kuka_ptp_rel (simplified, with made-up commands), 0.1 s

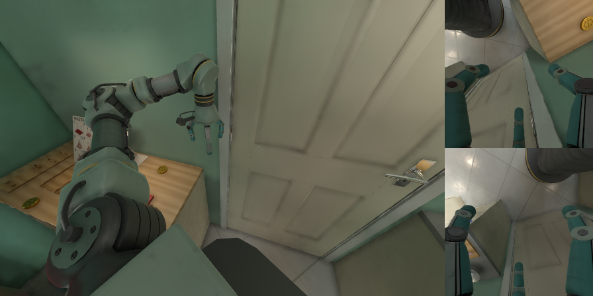R joints 81 59 -67 123 -135 134 126, 399 -288 283, 0 0 -100, 37 93 0, 142, tips 0 -82 147, 71 41 147, -71 41 147. L joints 112 76 -92 116 -125 133 106, 372 410 349, -1 0 -100, -41 91 0, 105, tips 0 60 147, 52 -30 146, -52 -30 146. Torso joints 400. Base. Head 44 39. Camera 87 59 686, 56 53 -64, 69 -72 0

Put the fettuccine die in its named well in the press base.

L: PTP_REL {A1 -1.08, A2 2.02, A3 -0.29, A4 -0.19, A5 -0.66, A6 -1.18, A7 0.36}
L: GRIP(83.9)
L: SET_thumb({thumb_x 0.0, thumb_y -5.0, thumb_z 0.0})
L: SET_index({index_x -4.0, index_y 3.0, index_z 0.0})
L: SET_middle({middle_x 5.0, middle_y 2.0, middle_z 0.0})
